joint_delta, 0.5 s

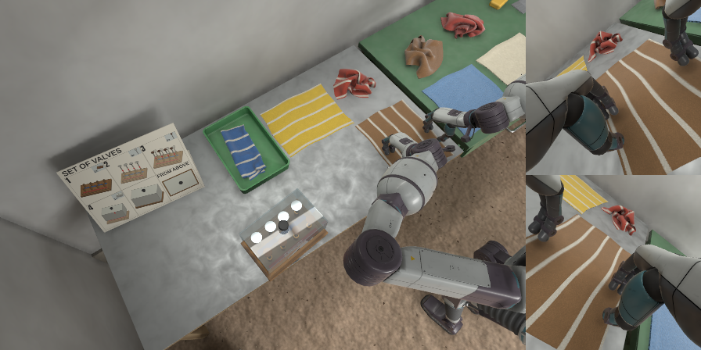R joints 133 48 -103 130 52 -78 88, 654 -98 42, 0 0 -100, 100 0 0, 38, tips 21 29 153, 30 87 155, 6 87 155. L joints 142 48 -114 127 54 -63 80, 674 95 40, 0 0 -100, -98 20 0, 37, tips 21 -29 153, 30 -86 155, 6 -87 154. Torso joints 288. Base. Camera 415 822 1268, 37 -20 -91, -58 -81 -6

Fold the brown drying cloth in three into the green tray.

R492501490501482507507500t500500500i500501500m500500500 L485498498500481501509501t500500500i500500500m500500500 B500500500
